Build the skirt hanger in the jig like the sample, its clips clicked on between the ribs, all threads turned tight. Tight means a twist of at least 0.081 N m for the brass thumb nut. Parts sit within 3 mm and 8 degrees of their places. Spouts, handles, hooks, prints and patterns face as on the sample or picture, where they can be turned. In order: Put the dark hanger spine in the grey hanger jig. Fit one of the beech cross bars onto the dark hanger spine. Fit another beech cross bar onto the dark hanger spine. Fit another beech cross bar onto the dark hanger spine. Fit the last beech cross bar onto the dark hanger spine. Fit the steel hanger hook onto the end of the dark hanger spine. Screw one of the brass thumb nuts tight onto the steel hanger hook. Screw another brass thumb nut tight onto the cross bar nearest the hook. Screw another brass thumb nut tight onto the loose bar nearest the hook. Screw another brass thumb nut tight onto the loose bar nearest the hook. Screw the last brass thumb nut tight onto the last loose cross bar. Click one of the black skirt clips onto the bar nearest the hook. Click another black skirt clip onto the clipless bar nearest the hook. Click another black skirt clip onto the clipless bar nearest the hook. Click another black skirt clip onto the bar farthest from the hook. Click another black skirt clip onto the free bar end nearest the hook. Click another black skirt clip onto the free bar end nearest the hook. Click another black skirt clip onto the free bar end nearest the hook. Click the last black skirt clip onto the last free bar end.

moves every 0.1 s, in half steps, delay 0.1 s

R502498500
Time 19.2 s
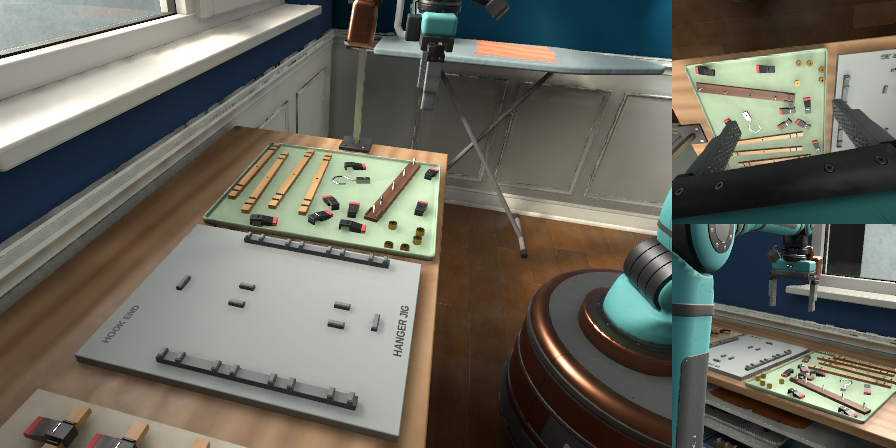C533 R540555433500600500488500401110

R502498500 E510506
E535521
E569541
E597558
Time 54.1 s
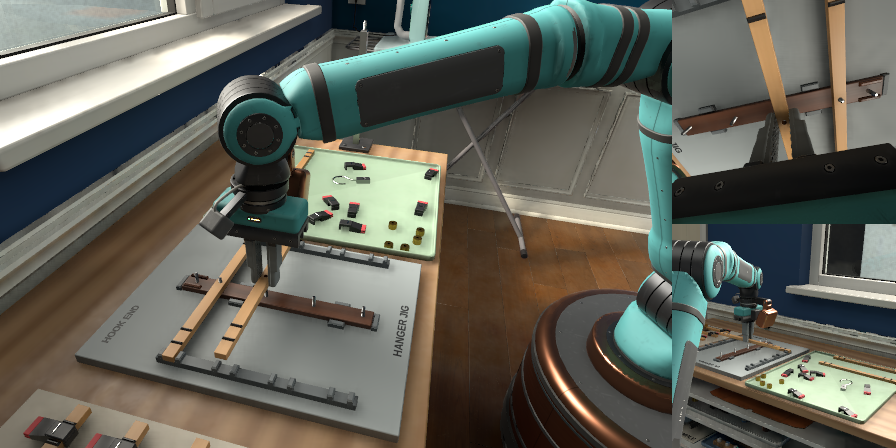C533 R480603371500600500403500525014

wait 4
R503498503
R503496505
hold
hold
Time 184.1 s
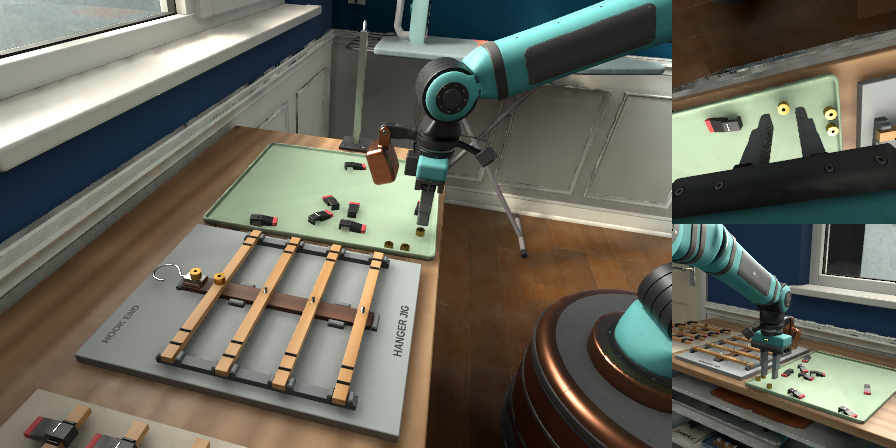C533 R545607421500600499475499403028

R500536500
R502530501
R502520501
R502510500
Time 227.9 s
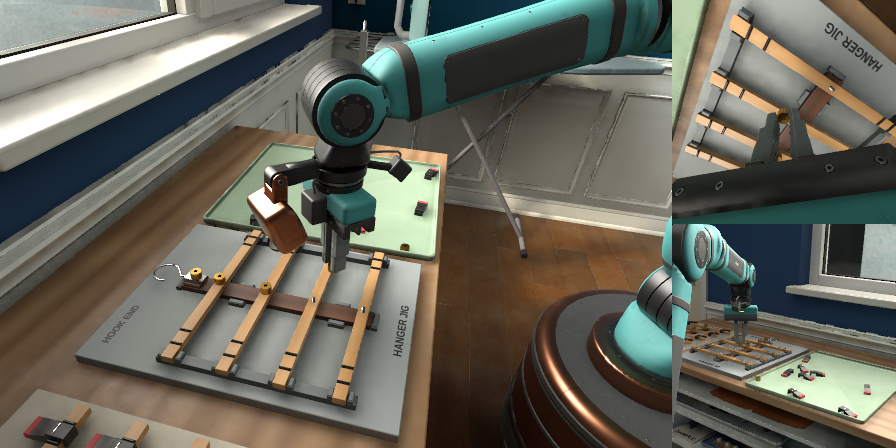C533 R503598374500600501553501415013

R470506458498476499500
R480510473500482500500
R491508485
R498506496
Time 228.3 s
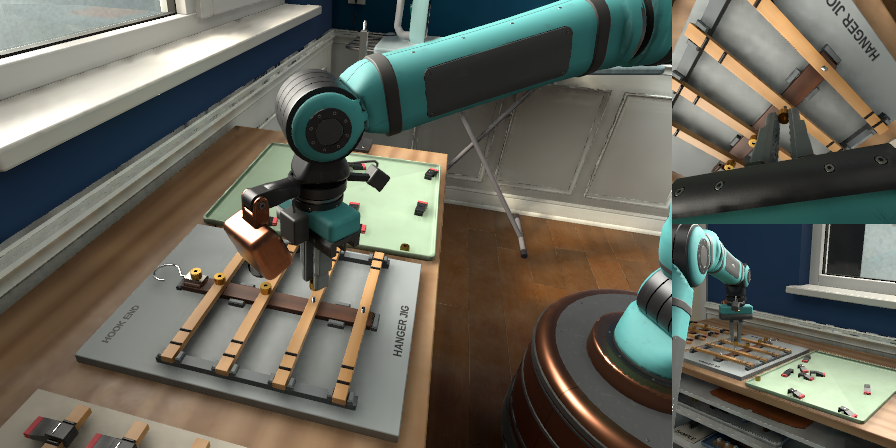C533 R497600367500600501565500424013

hold
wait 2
R502498501
R502502501
R502506501
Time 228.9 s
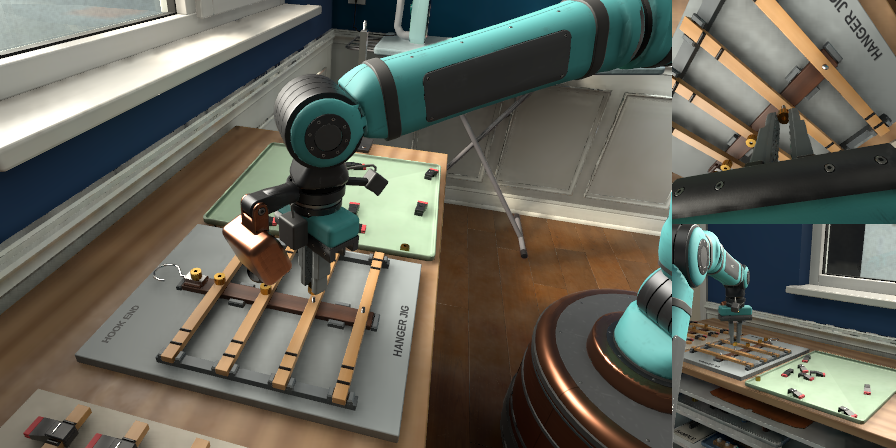C533 R497601366500600501565501424013

R502510501
R502510501
R502510501
R502510501
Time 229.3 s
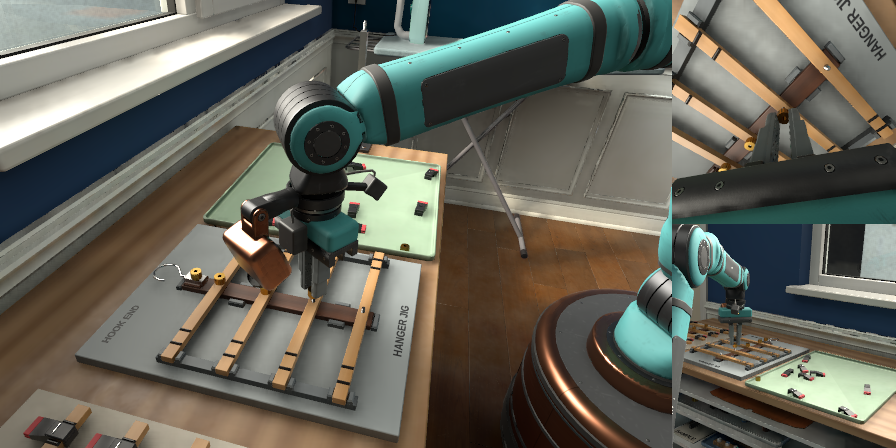C533 R497603366500600501565500424013

R502510501
R502506501
R503502503
hold
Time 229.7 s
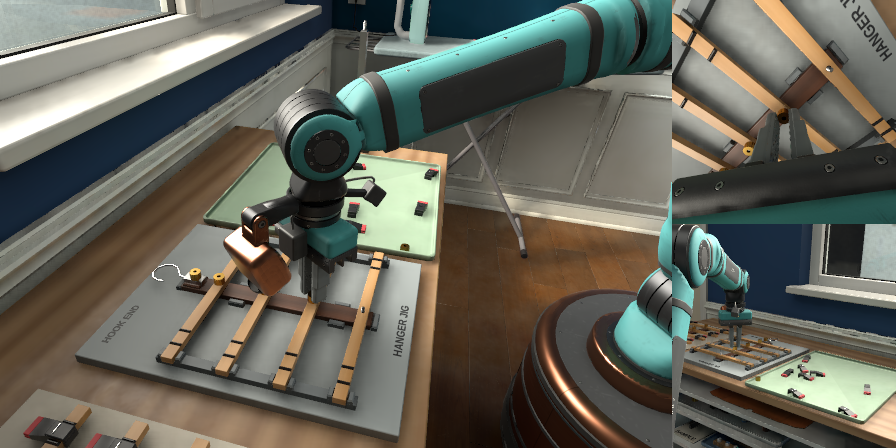C533 R497605366500600500565501424013

hold
R503502500498540499500
R503502500498582499500
R502502501498612499500
R504502502500620500500
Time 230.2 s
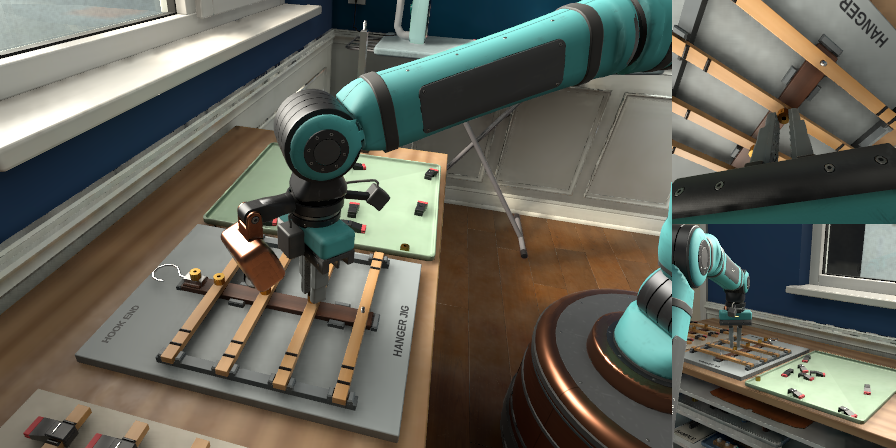C533 R497605366500600500548500412013

R504502501500622500500
R502502502498622500500
R502502502498622500500
R502502501500620500500
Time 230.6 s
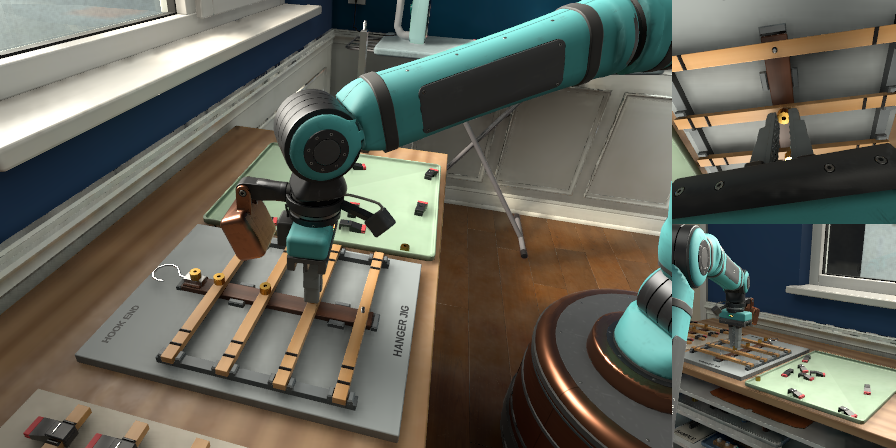C533 R497605366500600500476500403013

R503502501500620500500
R503502500500622500500
R504502501500622500500
R503502502500622500500
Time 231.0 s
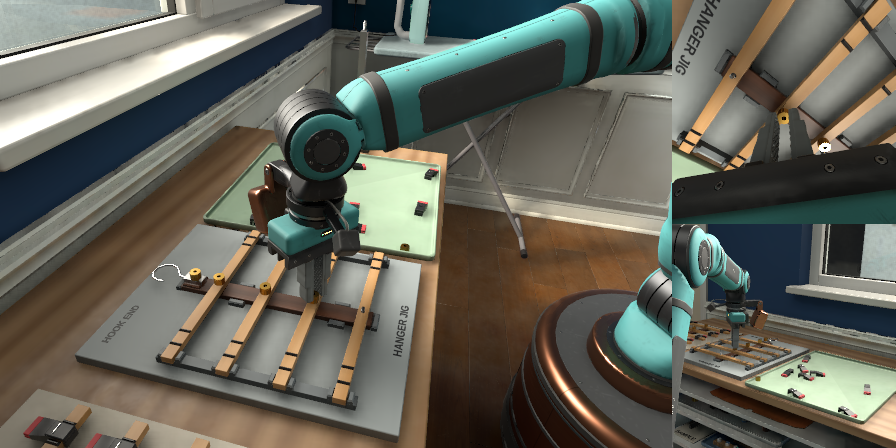C533 R497605366500600500416500445013

R504502502500622500500
R504502503500622500500
R502502502500620500500
R502502502500620500500
